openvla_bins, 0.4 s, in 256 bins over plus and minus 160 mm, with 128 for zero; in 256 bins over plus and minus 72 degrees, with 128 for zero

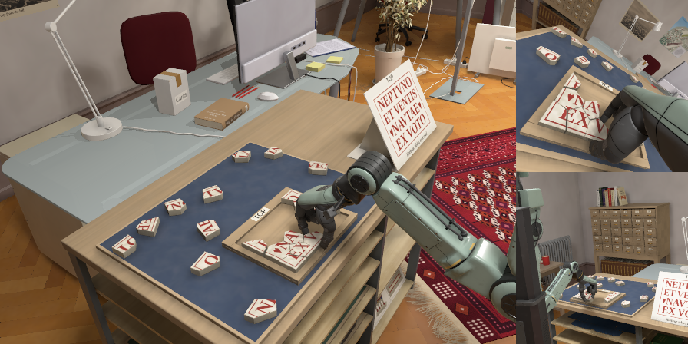R 137 153 1090, 4 84 54, -63 -40 67, 26, tips 20 25 148, 19 87 150, 8 54 76, -13 51 67. Base. Camera 777, -5 -84 -55

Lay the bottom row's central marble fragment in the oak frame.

128 124 125 128 128 128 62 128 126 128 128 129 128 128 128 128 128 128 128 128 128 128
